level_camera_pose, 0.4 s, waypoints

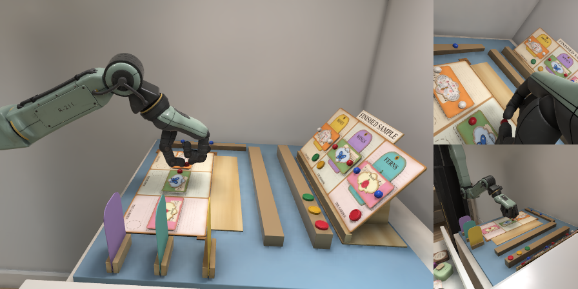R -58 316 640, 3 100 2, 94 -4 33, 0, tips 22 41 129, 25 68 131, 8 52 81, -13 50 71. Camera 378, 1 37 93, 100 -4 0
R485579410503600502594496533000t500500500i500500500m500500500r500500500

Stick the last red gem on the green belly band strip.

R479583397503600501594497533000t501503499i500497499
